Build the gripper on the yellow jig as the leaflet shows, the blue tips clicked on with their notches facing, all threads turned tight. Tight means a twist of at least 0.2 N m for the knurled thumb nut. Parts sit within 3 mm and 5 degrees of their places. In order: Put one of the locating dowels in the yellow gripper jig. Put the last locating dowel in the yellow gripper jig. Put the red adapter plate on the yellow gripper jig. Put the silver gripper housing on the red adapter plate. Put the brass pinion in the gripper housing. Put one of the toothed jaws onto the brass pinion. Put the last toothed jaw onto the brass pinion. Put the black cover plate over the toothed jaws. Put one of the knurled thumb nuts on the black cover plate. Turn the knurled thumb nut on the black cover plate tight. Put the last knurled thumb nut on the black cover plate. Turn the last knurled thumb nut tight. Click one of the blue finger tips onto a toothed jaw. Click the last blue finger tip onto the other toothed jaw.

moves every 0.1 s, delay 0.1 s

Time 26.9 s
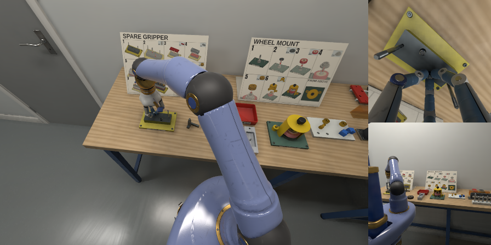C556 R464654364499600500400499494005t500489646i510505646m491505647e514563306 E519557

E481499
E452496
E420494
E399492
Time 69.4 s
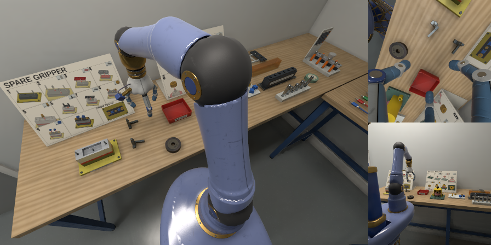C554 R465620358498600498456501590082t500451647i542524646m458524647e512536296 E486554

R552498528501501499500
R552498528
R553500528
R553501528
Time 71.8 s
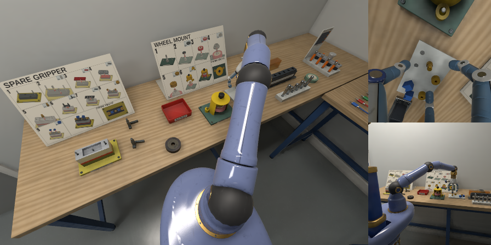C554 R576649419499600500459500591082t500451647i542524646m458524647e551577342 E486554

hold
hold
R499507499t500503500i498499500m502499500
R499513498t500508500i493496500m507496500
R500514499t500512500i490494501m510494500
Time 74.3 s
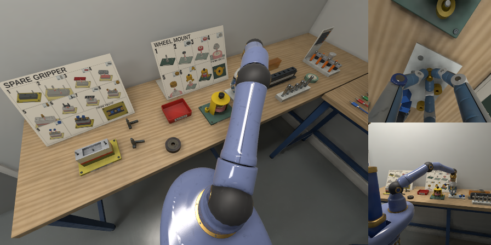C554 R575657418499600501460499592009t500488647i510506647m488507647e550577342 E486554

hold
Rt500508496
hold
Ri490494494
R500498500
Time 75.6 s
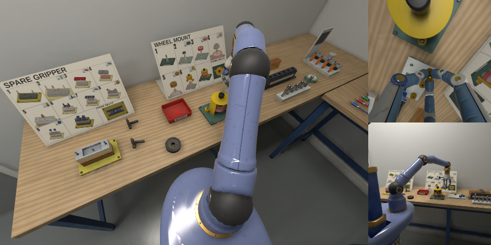C554 R556637412500600501459499591007t500489646i509505646m489506646e541562334 E486554

R445486480
R445489479
R445491478499499501500
R445492478
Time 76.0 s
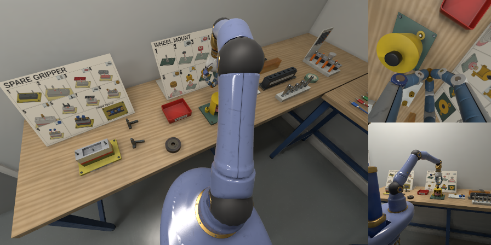C554 R532631404500600501459499591007t500489646i509505646m489506646e530551325 E486554

R445493477
R446494476
R446495474
R447497473
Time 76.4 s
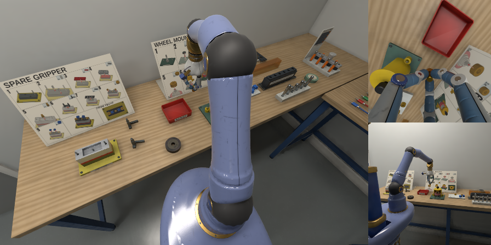C554 R508629393500600501458499591007t500489646i509505646m489506646e522545316 E486554

R448498473
R448498473
R448498471499499500500
R448500470
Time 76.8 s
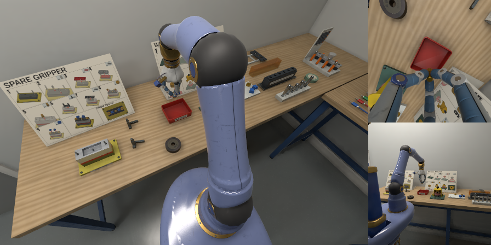C554 R485628381500600500458499591007t500489646i509505646m489506646e515542309 E486554

R449500469500499501500
R451501469
R451501468
R451502467
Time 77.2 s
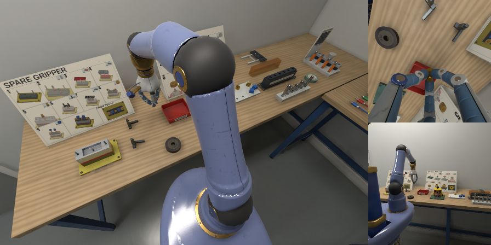C554 R463628367499600500457499590007t500489646i509505646m489506646e509540304 E486554

R451502466499499500500
R452503465
R453504465
R454504464
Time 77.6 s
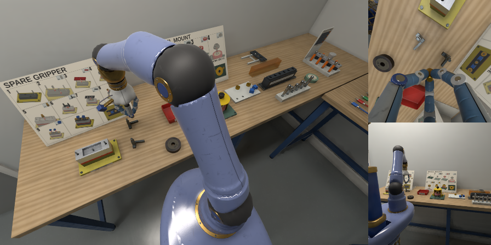C554 R442630352500600500456500590007t500489646i509505646m489506646e501542301 E486554

R454504463
R455505462e476508490
R455506461500499501500
R457508462
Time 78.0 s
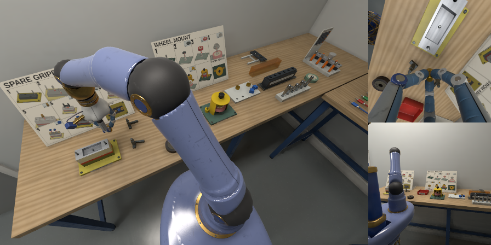C554 R422632335500600499456501590007t500489646i509505646m489506646e491545297 E486554

R464509467
R472509473
R484511485
R494513494
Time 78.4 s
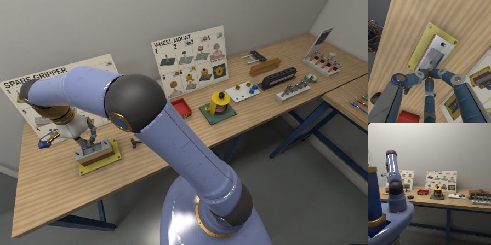C554 R409635323500600500456500590007t500489646i509505646m489506646e482550294 E486554

R499509499m511496494
hold
hold
hold
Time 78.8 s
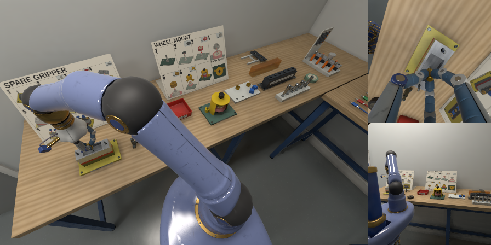C554 R407639321499600499456500590007t500489646i510505646m489507646e480551294 E486554

R501503501
R502507501
R501507501
R500505500
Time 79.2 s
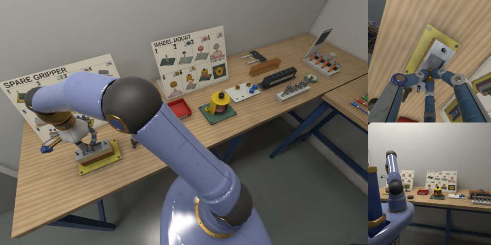C554 R408641321499600499456500590007t500489646i510505646m489507646e480551294 E486554

R500505500
R501507500
R501507500
R500506500
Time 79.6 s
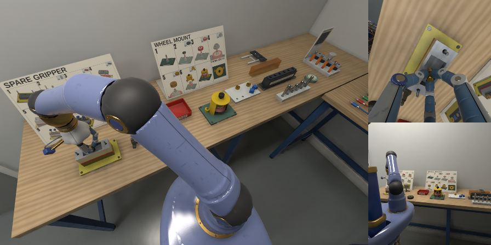C554 R407644321499600499456500590007t500489646i510505647m490507646e479552294 E486554

R500504500m510494495
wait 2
Rt500504498i495497497m505497497
Rt500501500i500500501m501500500
Rt500499500i501500500m499501500
Rt500498500i501501500m499501500
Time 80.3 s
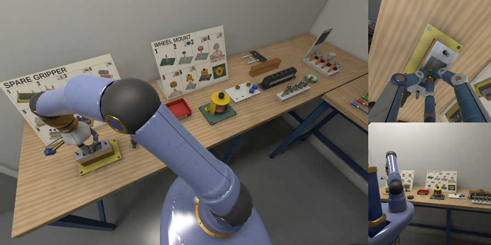C554 R407644321499600499456500590008t500489646i511505647m489507646e479552295 E486554

Rt500498499i501501499m498501499
Rt500497500i502502500m498501500
Rt500489500i508505499m492504500
Rt500486501i508505500m493504501
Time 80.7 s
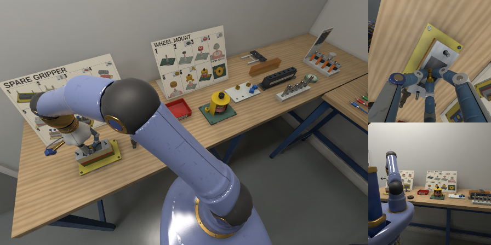C554 R407645321499600499456500590012t500488645i513506647m487508646e479553295 E486554

R501500500t500485501i506504500
Rt500486503m497502501
R501496499t500487504m497502501
R501488499500499500500t500490503i499501500m499501500
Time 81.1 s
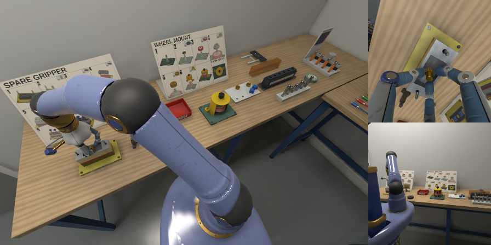C554 R407645322499600499456500590026t500480643i519510646m482510646e479552295 E486554

R505480502500492500500t500504499i495497498m505497498
R515474506500480500500t500511497i491495496m510494496
R524479510500467500500t500504500i501501500m499501500
R530489512500458500500t500498501i502501501m498501501
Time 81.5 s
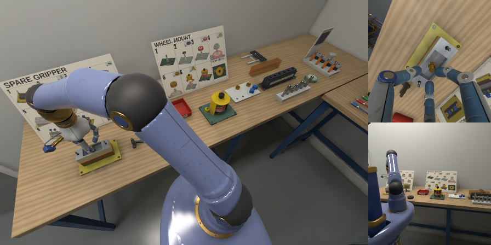C554 R410637323499600499443500582024t500476645i516509645m485509645e483549295 E486554

R533499513500454500500t500498502i506503503m494504503
R534505513500451499500
R534510513500451499500m498501501
R534514513500452500500t500501500
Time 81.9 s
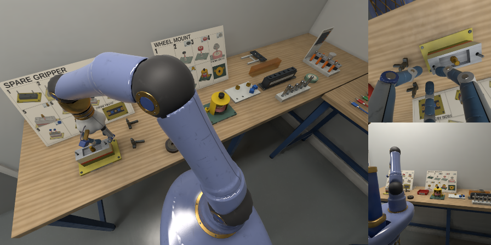C554 R424636328499600500404499528029t500476647i519511647m481511647e494543297 E486554

R533516512500454500500
R531517511500456499500
R525517509500464499500
R517515506500476500500
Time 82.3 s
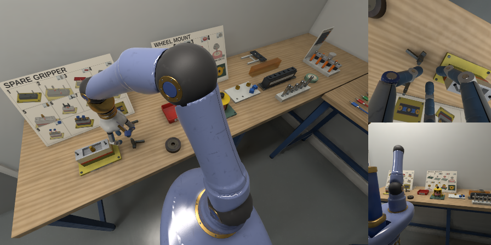C554 R438642334499600500408499460030t500477647i520511647m481511647e502541301 E486554

R509510503500487500500
R503505501
R501501500
hold
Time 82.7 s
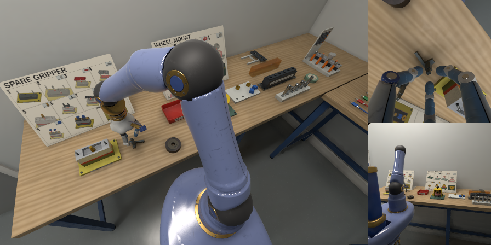C554 R443647335499600499420499440030t500477647i520511647m481511647e504541303 E486554

hold
R499507500500499499500
R499514501
R499516501
